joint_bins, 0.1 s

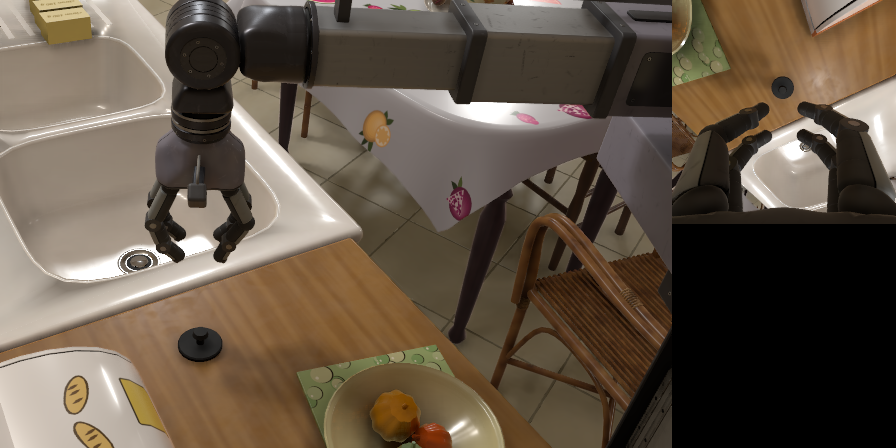R joints -92 128 128 0 -90 2, 20 736 1050, 0 0 -100, 0 100 0, 31, tips 18 -24 147, 18 23 146, -18 23 146, -18 -23 146. Torso joints 966. Camera -678 728 1637, 77 -16 -62, -11 -99 12

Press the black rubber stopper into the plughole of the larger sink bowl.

128 128 128 128 128 128 63 128 128 128 128 128 128 128 128 128 128 128 128 120
